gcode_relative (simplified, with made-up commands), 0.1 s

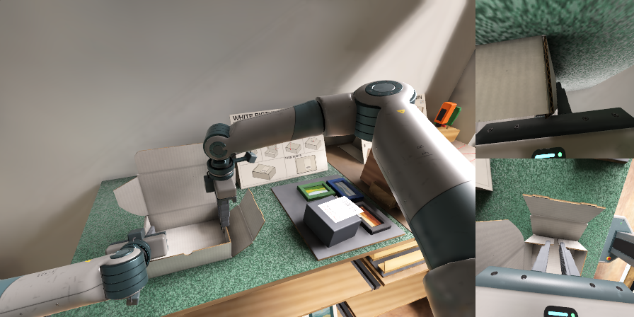R 583 -117 80, 1 0 -100, -100 2 -1, 24. L 636 107 35, 84 -1 -54, 1 100 0, 10. Base. Camera 135 -26 575, 81 -24 -53, -29 -96 0

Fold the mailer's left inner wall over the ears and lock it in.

T1 G91 G1 X0.0 Y0.0 Z0.0 A0.0 B0.0 C0.0 S26.4
T2 G91 G1 X0.2 Y-0.1 Z-2.5 A0.0 B0.0 C0.0 S8.9
